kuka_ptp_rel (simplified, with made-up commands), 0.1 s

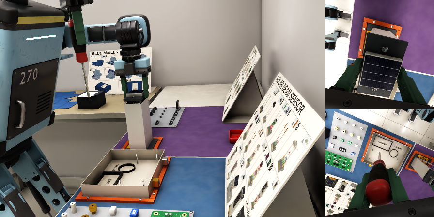R joints 132 50 -78 115 -64 108 -145, 384 -228 401, 2 1 -100, -57 82 0, 29. L joints 108 24 -88 109 88 -92 -5, 420 58 191, 1 1 -100, 100 -1 1, 59. Torso joints 461. Base. Camera 723 -927 428, -21 94 -28, 98 19 -9

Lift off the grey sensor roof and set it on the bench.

R: GRIP(0.3)
L: PTP_REL {A1 0.65, A2 -0.04, A3 0.64, A4 -0.22, A5 0.84, A6 -0.66, A7 -0.17}
L: GRIP(55.6)
